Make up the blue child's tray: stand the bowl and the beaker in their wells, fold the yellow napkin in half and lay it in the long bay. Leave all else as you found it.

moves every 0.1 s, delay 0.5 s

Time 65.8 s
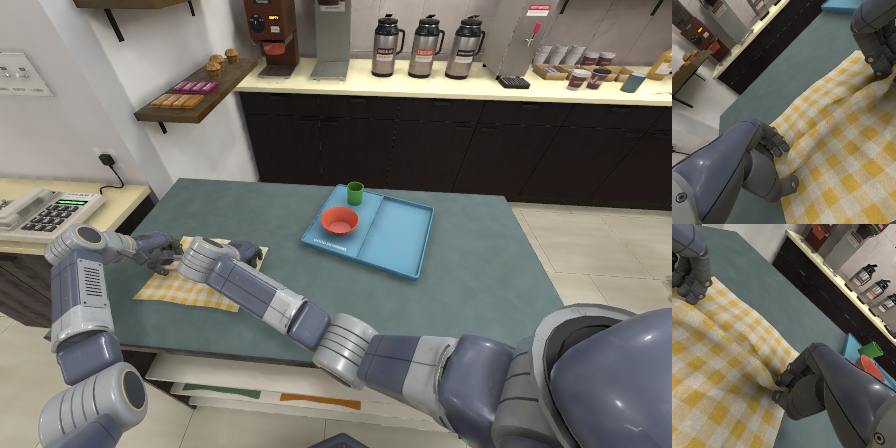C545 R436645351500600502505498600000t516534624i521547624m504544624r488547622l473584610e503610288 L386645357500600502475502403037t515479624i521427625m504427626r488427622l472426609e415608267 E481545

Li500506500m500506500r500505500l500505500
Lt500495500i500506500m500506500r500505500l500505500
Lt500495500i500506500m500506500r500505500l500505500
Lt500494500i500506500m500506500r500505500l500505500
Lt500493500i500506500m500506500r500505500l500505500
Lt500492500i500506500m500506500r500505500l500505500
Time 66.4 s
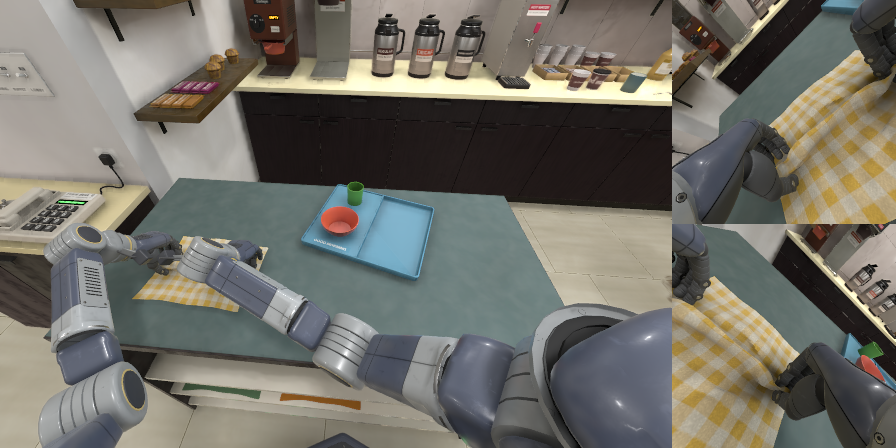C545 R436645351500600502505498600000t516534624i521547624m504543624r488547622l473584610e503610287 L386645357500600502475502403030t515477624i521432626m504433626r488431622l472430609e415608267 E481545

Lt500491499i500506499m500506499r500505500l500505500
Lt500490499i500506500m500506500r500505500l500505500
Lt500490499i500505500m500506500r500505500l500505500
Li500505500m500506500r500505500l501505500
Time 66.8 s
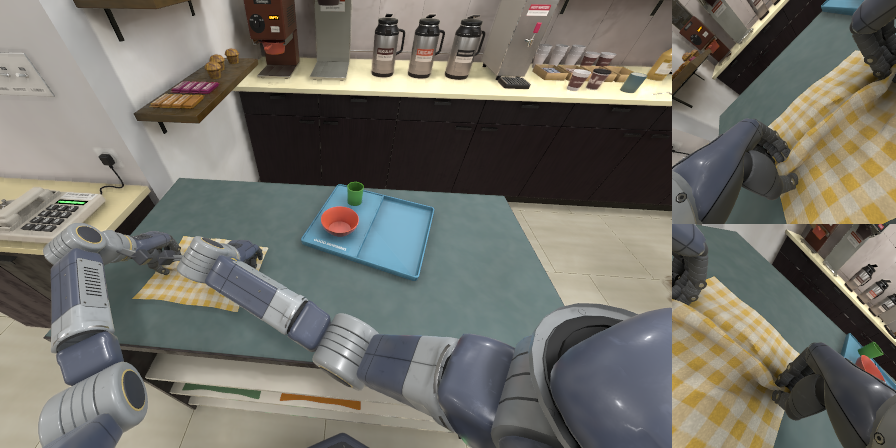C545 R436645351500600502505498600000t516534624i521547624m504543624r488547622l473584610e503610287 L386644357500600502475502403021t515476625i521439626m504440626r488437622l472436609e415608267 E481545

Lt500492499i500506498m500505499r500505500l501505500
Lt500492499r500505500l500505500
Lt500492499i500503499r500506500l500505500
Lt500495498i500499500
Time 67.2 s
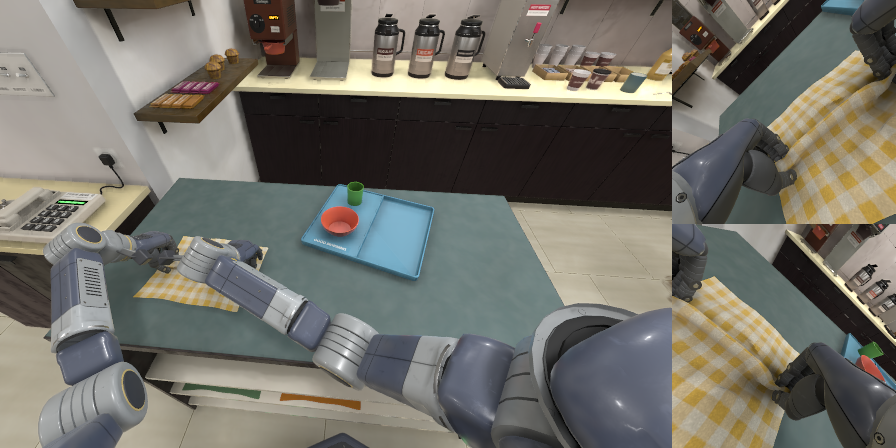C545 R436645351500600502505498600000t516534624i521547624m504543624r488547622l473584610e503610287 L386644357500600502475502403007t515469625i521446626m504447626r487444622l472443609e415608267 E481545

Lt502479492i499508497m501506497
Lt504464483i498517492m502510495
Lt506456475i497523488m502513493
hold
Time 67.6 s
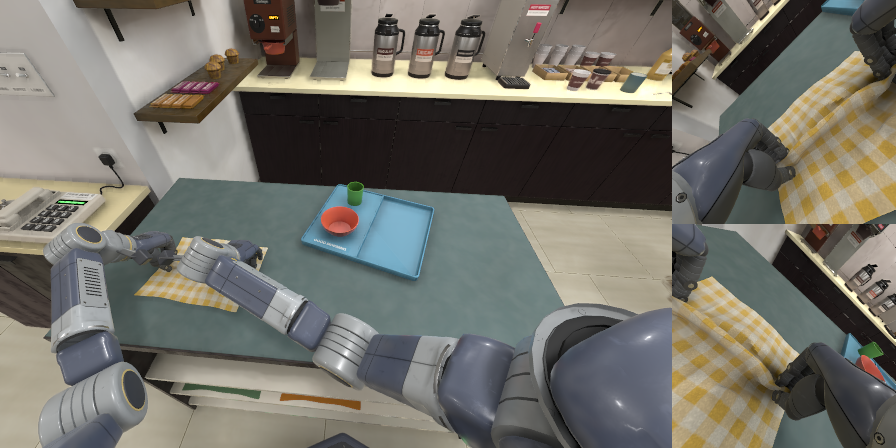C545 R436645351500600502505498600000t516534624i521547624m504543624r488547622l473584610e503610287 L386644357500600502475502403000t515465626i521451625m504452626r487450622l472449609e415608267 E481545

hold
hold
hold
hold
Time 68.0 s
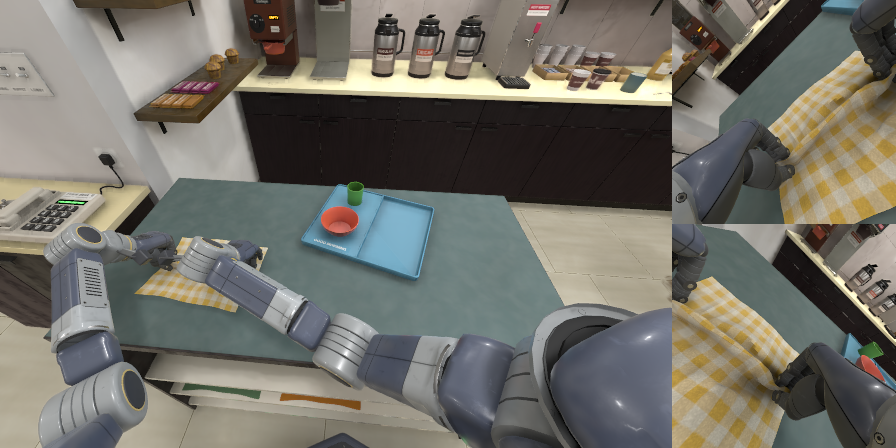C545 R436645351500600502505498600000t516534624i521547624m504543624r488547622l473584610e503610287 L386645357500600502475502403000t516463625i521450625m507452626r487453622l472451609e415608267 E481545

R501492499 L501492499
R501484499 L501484499
R501477500 L501477500
R502475499t504538479 L501475499
R502478499 L501477499
